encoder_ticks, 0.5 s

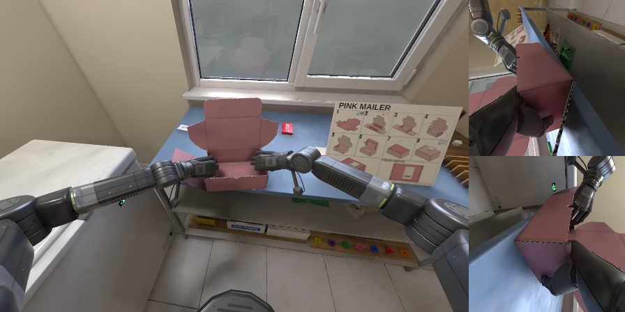R joints 71 34 -79 85 80 -32 -67, 610 -50 29, 66 9 -74, -13 99 1, 6, tips 11 37 123, 21 57 125, 4 58 124, -12 58 121, -28 57 110. L joints 63 54 -78 105 37 -23 -31, 577 168 36, 80 8 -60, -10 100 0, 0, tips 14 -40 123, 20 -52 125, 6 -51 125, -12 -50 121, -28 -50 109. Torso joints 231. Base. Head 6 38. Camera 124 10 544, 72 8 -69, 11 -99 -1
2860,2430,1149,3011,2953,1684,1282,6,11,37,123,21,57,125,4,58,124,-12,58,121,-28,57,110,2770,2660,1159,3238,2472,1788,1700,0,14,-40,123,20,-52,125,6,-51,125,-12,-50,121,-28,-50,109,231,0,0,2048,2117,2481

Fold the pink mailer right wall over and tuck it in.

2842,2427,1145,2996,2964,1700,1250,0,16,47,119,20,53,123,4,56,123,-12,57,121,-27,57,109,2768,2660,1160,3239,2468,1793,1699,0,19,-78,101,19,-30,114,5,-39,118,-12,-47,119,-27,-49,109,231,0,0,2048,2117,2481
